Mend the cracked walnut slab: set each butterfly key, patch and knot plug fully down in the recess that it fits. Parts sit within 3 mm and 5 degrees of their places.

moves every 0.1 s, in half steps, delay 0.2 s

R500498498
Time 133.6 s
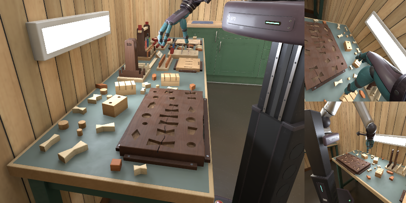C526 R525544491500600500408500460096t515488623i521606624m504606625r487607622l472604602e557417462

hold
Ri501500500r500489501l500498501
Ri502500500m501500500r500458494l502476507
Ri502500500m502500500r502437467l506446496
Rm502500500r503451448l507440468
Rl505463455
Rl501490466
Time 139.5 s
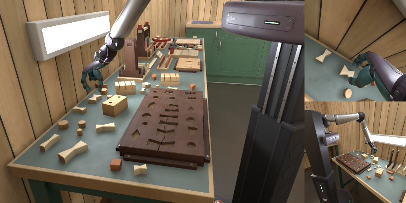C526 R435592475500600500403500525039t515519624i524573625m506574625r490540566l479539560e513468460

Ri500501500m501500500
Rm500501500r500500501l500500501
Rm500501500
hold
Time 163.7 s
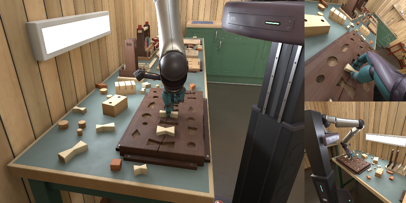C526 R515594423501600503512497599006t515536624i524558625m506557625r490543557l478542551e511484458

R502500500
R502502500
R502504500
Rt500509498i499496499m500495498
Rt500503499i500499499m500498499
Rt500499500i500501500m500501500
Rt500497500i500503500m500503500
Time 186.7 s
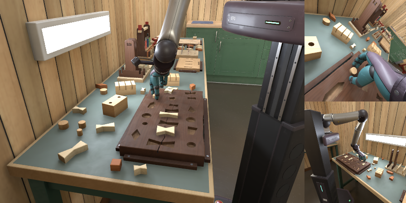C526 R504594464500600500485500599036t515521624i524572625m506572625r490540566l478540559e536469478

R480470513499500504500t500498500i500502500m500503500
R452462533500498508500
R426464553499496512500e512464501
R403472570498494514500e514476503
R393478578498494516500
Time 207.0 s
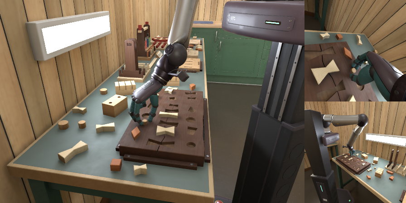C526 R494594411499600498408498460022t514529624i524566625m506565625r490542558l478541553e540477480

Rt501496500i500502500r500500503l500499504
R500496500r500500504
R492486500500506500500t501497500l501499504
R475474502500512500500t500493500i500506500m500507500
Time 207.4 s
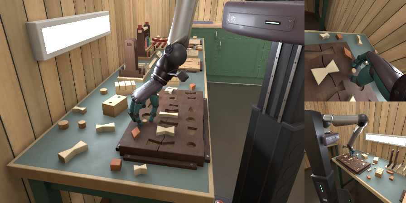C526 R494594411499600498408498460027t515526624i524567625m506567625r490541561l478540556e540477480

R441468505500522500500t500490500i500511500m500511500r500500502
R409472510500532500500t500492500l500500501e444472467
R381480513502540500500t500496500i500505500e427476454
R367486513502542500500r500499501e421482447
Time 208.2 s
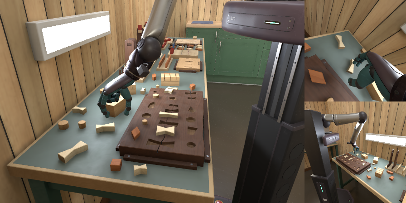C526 R467589414499600499400499490048t515515624i524578626m506578625r490540565l478539559e525471471

R360498515502542500500e426500419
R362500514502542500500e431506416
R366502515502540499500e434516413
R375506513500536500500
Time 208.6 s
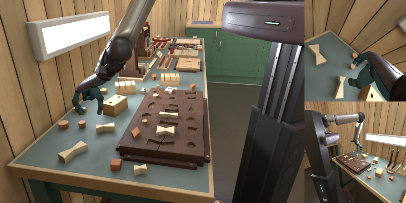C526 R444589417500600499401500514048t515515624i524578626m506578625r490540566l478539559e512469459

R399510509500528500500
R428516506500522500500
R460516504
R483516504
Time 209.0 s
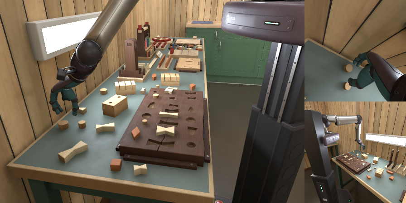C526 R424590419500600499406500533048t515515624i524578626m506578625r490540566l478539559e502472445

hold
hold
R502500499
hold
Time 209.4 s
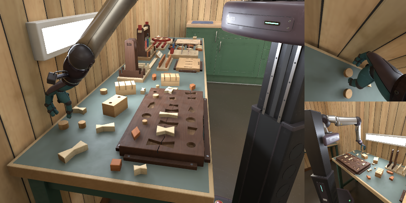C526 R420593419501600500407501537048t515515624i524578626m506578625r490540566l479539559e500476441

hold
R502512499
R502526499t500501500i500499500
R502540499t500506500i500497500m500497500
R502542499t500505500i500495500m500495500
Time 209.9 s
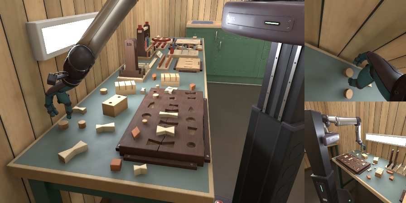C526 R420594419500600500407500537048t515515624i524578626m506578625r490540566l478539559e499476441

R504536499t500503500i500498500m500498500
R502524499t500507499i499496499m500496499r500500498l500500499
R502514499t500501500i500498500m500499500r499500500l501500500
Rt500505500i500496500m500497500r500500499l501500499
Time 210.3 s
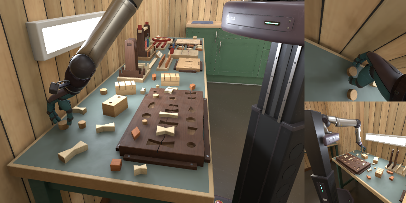C526 R420600419501600500407501537040t515520624i524574626m506575625r490540566l478539559e499482439

Rt500497501i500501501m500500501r500500501l500500501
Rt500503500i500496500m500496500r500500501
Rt500501500i500498500m500499500
Rt500507499i500495499m500497499r500500499l500500499
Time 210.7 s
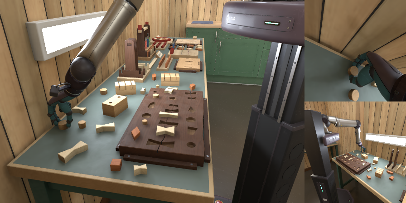C526 R420602419500600500407500537035t515522624i523572626m506573625r490540565l479539559e499483439

Rt500501500i500498500m500499500r500501500l501500500
Rt500506499i500496499m500497499r500500499l501500499
Rt501510498i499494499m500494499r500500497l501500497
Rt501512497i499494498m500494498
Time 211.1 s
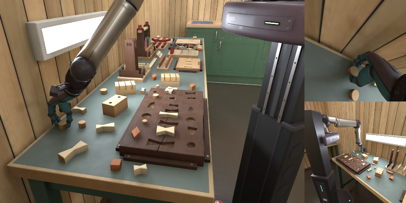C526 R420602419500600500407500537031t515524624i524569626m506571625r490540565l479539559e499483439

Rt501512497i499493498m500494498r500500497
Rr500500497l501501498
Rl501501498
Rr500500497l500500498
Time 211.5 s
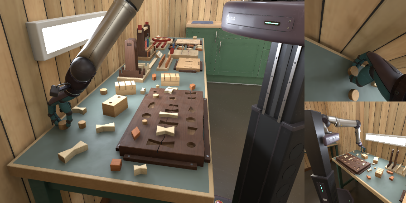C526 R420602419500600500407500537028t515525624i524568625m506569625r490540561l479539556e499483439

Rl500500498
Rr500501497l500500498
R504488501
R506472501500502502500e503482511
R518452501500504502500r499501499l500501499e507462520
R539432502500510502500
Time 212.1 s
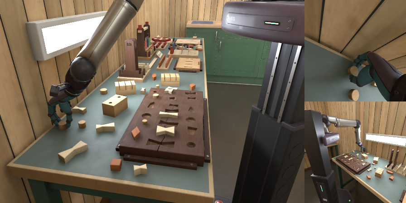C526 R420602419500600500407500537028t515525624i524568625m506569625r490541557l479540552e499483439

R569428503500516500500
R598438505500522500500r500501499l500501499e529432547
R620456506500526498500e535446550
R630470507500526500500e537462551
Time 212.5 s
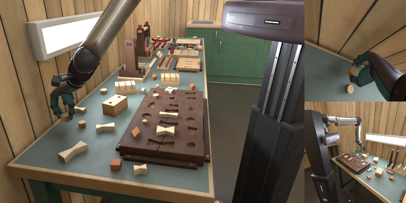C526 R425593419499600500409499541028t515525624i524568625m506569625r490542557l478541552e501475443

R636480508500526500500e534474546
R638486509500526500500e533480541
R639492507500528498500e528488536
R639494507500526498500e528500534
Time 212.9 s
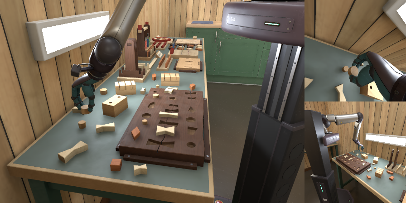C526 R444587421499600500416499554028t515525624i524568625m506569625r490542556l478542551e506467451

R639496507500526498500e526502534
R639500507500526498500e525512531
R634500508500526500500e524516529
R629502506500524500500e522524526
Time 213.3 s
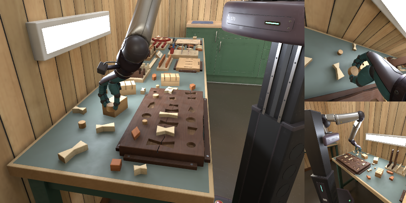C526 R467586422500600500425500566028t515525624i524568625m506569625r490542556l478542551e511466458

R610504506500520500500e521528524
R586508504500516498500
R555512504
R531514502t502512498r500501500
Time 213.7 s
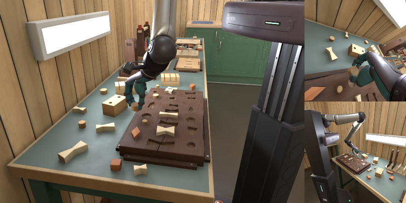C526 R488586423499600500434500575028t515525624i524568625m506569625r490542556l478542551e515469462

R515512500500502500500
R504508499
hold
Rt501510497i499495499m500496499
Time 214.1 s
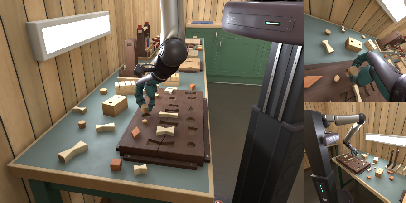C526 R495588424500600500438500578028t515525624i524568625m506569625r490543556l478542551e516472464

Rt501509498
Rt501508498m500497499
Rt501509498m500496499
hold
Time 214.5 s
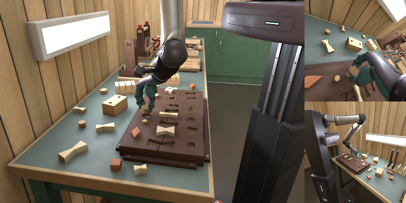C526 R495589424500600500438500578029t516525624i524568625m506569625r490543556l478542551e516473464

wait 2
R502506500
R504514501
R504520501
R502518500
R502516500
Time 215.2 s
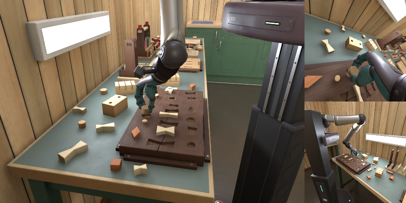C526 R495589424500600500438500578029t516525624i524568625m506569625r490543556l478542551e516474463

R502512499
R502510499
R502506499
R502504500
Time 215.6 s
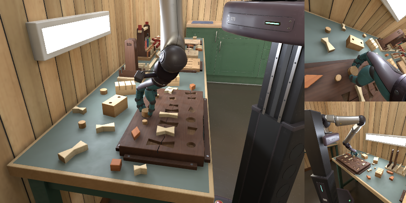C526 R495592424500600500438500578029t516525624i524568625m506569625r490543556l478542551e515476463

hold
hold
hold
hold
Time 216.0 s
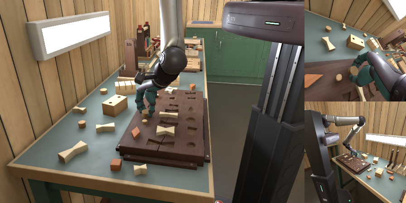C526 R495593424500600500438500578029t516525624i524568625m506569625r490543556l478542551e515477463

hold
R502502499
R502504499
hold
Rt500507498i500496499m500497499
R502502499t500502500i500499500m500499500
Rt500499500i500501500m500501500
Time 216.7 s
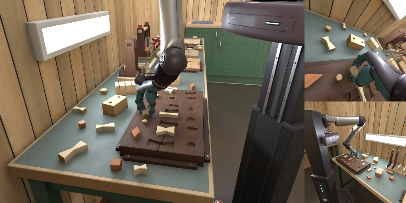C526 R495594424500600500438500578029t516525624i524568625m506569625r490543556l478542551e515478463

Rt500497500i500503500m500503500
Rt500495500i500505500m500505500
Rt500494500i500506500m500505500r500498503l500499504
Rt500494500r500498506l500499503
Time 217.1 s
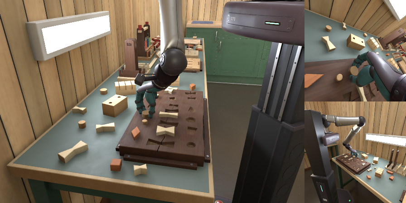C526 R495594424500600500438500578032t515524624i524570625m506571625r490543556l478542551e515478463

Rt500495500r500499504l501498506
Ri500502500m500502500r500500502l500500503
R502498500t500499500r500500502l500500503
R500496500i500502500m500502500l500500502
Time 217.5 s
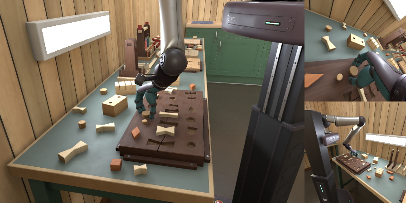C526 R495594424500600500438500578043t515517624i524576625m506575625r490541561l478540555e515478462

R496484499500502500500t500501500r500500502
R486474497500506500500t500505500i500495500m500496500r500499504l501499502
R464468489500516500500i500495500
R437470482500524500500t500505500i500495500m500495500e486494484
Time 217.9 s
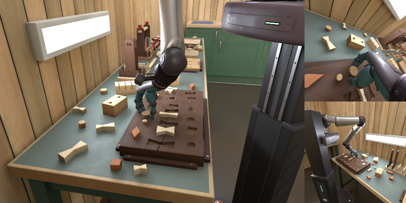C526 R495594424500600500438500579046t515516624i524578625m506577625r490541563l478540558e515477462

R411478475500532500500t500504500i500495500m500495500e476506473
R396486471500538500500e468516465
R388492469500540500500t500499500i500499500m501500500e461522453
R384496468500538500500t500504499i500498499m500498499r500500499l500500499e460528448
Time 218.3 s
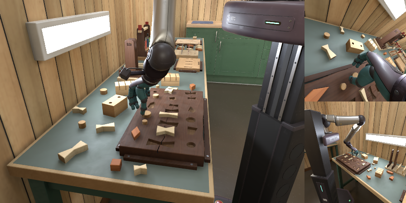C526 R486589422500600500447500585034t515522624i524571625m506571625r490540566l479539560e513475460

R390500470500536500500t500502500i499500500m500499500r499500500l500501500e461534444
R402506473500532500500t500503500i500498500m500498500r500500499e464538445
R425512479500524502500t500507499i500496500m500497500r500501498l500500498
R450518485500516502500t500499500i500501500m500501500r500500501l500499500
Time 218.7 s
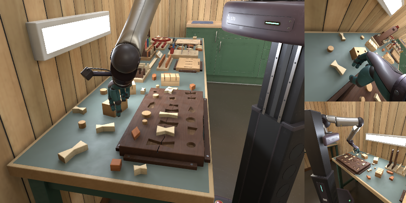C526 R467589417500600500467500594029t515525624i524568625m506569625r490540566l479539559e506480452

R473520493m500501501r500500501
R490518498
hold
Rt500500501
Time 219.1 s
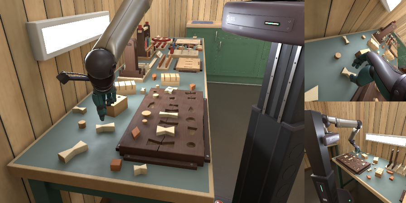C526 R457591414500600500478500598028t515526624i523568625m506569625r490540566l478539559e502485446

hold
hold
hold
hold
hold
